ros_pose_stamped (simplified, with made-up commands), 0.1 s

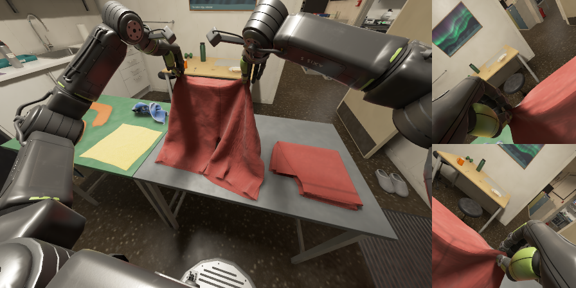R 616 58 1146, 29 3 -96, 95 10 29, 0, tips 18 47 121, 21 60 127, 5 53 124, -13 50 122, -27 52 109. L 623 309 1146, 30 -3 -95, -95 11 -30, 0, tips 18 -47 121, 22 -58 126, 4 -52 124, -12 -51 122, -28 -52 109. Base. Head 15 44. Camera 103 24 1332, 70 19 -69, 26 -97 0
right_pose: {position: {x: 0.6162, y: 0.0575, z: 1.1459}, orientation: {x: 0.660, y: 0.736, z: 0.112, w: 0.098}}
right_gripper: {position: 0.0000}
right_thumb: {thumb_x: 0.0178, thumb_y: 0.0471, thumb_z: 0.1215}
right_index: {index_x: 0.0213, index_y: 0.0604, index_z: 0.1267}
right_middle: {middle_x: 0.0049, middle_y: 0.0533, middle_z: 0.1241}
right_ring: {ring_x: -0.0129, ring_y: 0.0497, ring_z: 0.1219}
right_little: {little_x: -0.0274, little_y: 0.0523, little_z: 0.1091}
left_pose: {position: {x: 0.6226, y: 0.3088, z: 1.1456}, orientation: {x: -0.657, y: 0.738, z: -0.112, w: 0.101}}
left_gripper: {position: 0.0000}
left_thumb: {thumb_x: 0.0177, thumb_y: -0.0466, thumb_z: 0.1214}
left_index: {index_x: 0.0225, index_y: -0.0585, index_z: 0.1259}
left_middle: {middle_x: 0.0039, middle_y: -0.0524, middle_z: 0.1236}
left_ring: {ring_x: -0.0122, ring_y: -0.0508, ring_z: 0.1220}
left_little: {little_x: -0.0278, little_y: -0.0521, little_z: 0.1094}
base: {forward: 0.0000, left: 0.0000, turn_left: 0.000}
head: {pan: 0.262, tilt: 0.763}

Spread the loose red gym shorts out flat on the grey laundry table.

right_pose: {position: {x: 0.6222, y: 0.0604, z: 1.1768}, orientation: {x: 0.657, y: 0.733, z: 0.135, w: 0.118}}
right_thumb: {thumb_x: 0.0208, thumb_y: 0.0789, thumb_z: 0.1013}
right_index: {index_x: 0.0194, index_y: 0.0326, index_z: 0.1141}
right_middle: {middle_x: 0.0049, middle_y: 0.0445, middle_z: 0.1198}
right_ring: {ring_x: -0.0129, ring_y: 0.0500, ring_z: 0.1219}
right_little: {little_x: -0.0273, little_y: 0.0523, little_z: 0.1091}
left_pose: {position: {x: 0.6274, y: 0.3123, z: 1.1765}, orientation: {x: -0.657, y: 0.732, z: -0.131, w: 0.120}}
left_thumb: {thumb_x: 0.0208, thumb_y: -0.0777, thumb_z: 0.1018}
left_index: {index_x: 0.0194, index_y: -0.0331, index_z: 0.1141}
left_middle: {middle_x: 0.0049, middle_y: -0.0453, middle_z: 0.1194}
left_ring: {ring_x: -0.0122, ring_y: -0.0503, ring_z: 0.1220}
left_little: {little_x: -0.0277, little_y: -0.0520, little_z: 0.1094}
